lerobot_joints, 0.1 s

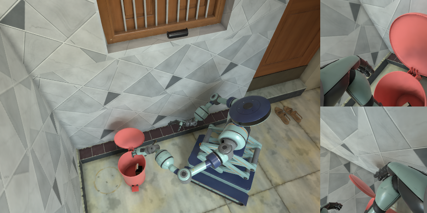R joints 51 33 -102 86 -84 -46 -118, 549 0 459, 23 96 13, 97 -23 -4, 96, tips 15 -12 123, 21 105 124, 4 106 125, -13 107 122. L joints 69 57 -75 85 40 -57 61, 676 424 528, 15 5 -99, -92 -36 -16, 83, tips 15 3 124, 21 -95 126, 4 -96 125, -12 -96 122. Torso joints 15. Camera 150 1110 2301, 27 -55 -79, -89 -45 1
{"right_j1.pos": 51.3, "right_j2.pos": 32.9, "right_j3.pos": -102.0, "right_j4.pos": 86.4, "right_j5.pos": -84.4, "right_j6.pos": -45.7, "right_j7.pos": -118.3, "right_grip.pos": 100, "right_thumb_x.pos": 14.6, "right_thumb_y.pos": -11.8, "right_thumb_z.pos": 123.1, "right_index_x.pos": 21.4, "right_index_y.pos": 105.4, "right_index_z.pos": 124.4, "right_middle_x.pos": 4.0, "right_middle_y.pos": 106.1, "right_middle_z.pos": 125.4, "right_ring_x.pos": -12.9, "right_ring_y.pos": 107.0, "right_ring_z.pos": 121.9, "left_j1.pos": 69.1, "left_j2.pos": 57.2, "left_j3.pos": -74.9, "left_j4.pos": 84.7, "left_j5.pos": 39.6, "left_j6.pos": -57.4, "left_j7.pos": 61.4, "left_grip.pos": 87, "left_thumb_x.pos": 14.8, "left_thumb_y.pos": 2.8, "left_thumb_z.pos": 124.2, "left_index_x.pos": 21.1, "left_index_y.pos": -95.3, "left_index_z.pos": 125.5, "left_middle_x.pos": 3.9, "left_middle_y.pos": -95.7, "left_middle_z.pos": 125.3, "left_ring_x.pos": -12.4, "left_ring_y.pos": -96.1, "left_ring_z.pos": 121.7, "t1.pos": 15.3}

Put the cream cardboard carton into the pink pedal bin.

{"done": true}
